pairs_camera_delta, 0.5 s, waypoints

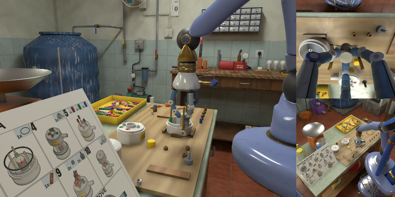R 128 55 771, 0 97 24, -76 15 -63, 23, tips 0 -19 145, 17 10 145, -17 10 146. Base. Camera 371, 1 -97 -25

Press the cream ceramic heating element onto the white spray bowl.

position x=+0 y=-27 z=+101 rotation rx=+0.3 ry=+0.6 rz=-0.7 grip=-15 thumb thumb_x=+0 thumb_y=+26 thumb_z=-15 index index_x=-33 index_y=-18 index_z=-25 middle middle_x=+33 middle_y=-19 middle_z=-26 | base forward=+0 left=+0 turn_left=+0.0
